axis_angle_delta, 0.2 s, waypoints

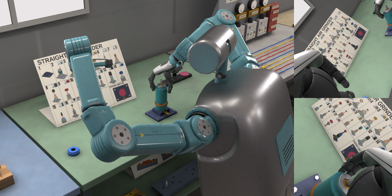R 467 -104 128, 0 -1 -100, 99 13 -1, 56, tips 15 11 124, 24 82 125, 6 82 125. L 490 329 293, 0 0 -100, -71 71 0, 3, tips 15 -34 124, 16 -60 126, 6 -44 74. Base. Camera -281 1116 861, 49 -73 -48, -83 -56 -1

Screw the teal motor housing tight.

right position: 0.0 0.0 0.0; rotation: 0.02 0.01 1.00 25.7; gripper: 5.6; thumb: 0.0 -0.1 0.0; index: 0.0 0.0 0.0; middle: 0.0 -0.1 0.0
left position: 0.0 0.0 0.0; rotation: 0.90 0.43 0.09 0.1; gripper: 0.3; thumb: 0.1 0.0 0.0; index: 0.0 0.0 0.0; middle: 0.0 0.0 0.0
base: 0.0 0.0 0.0
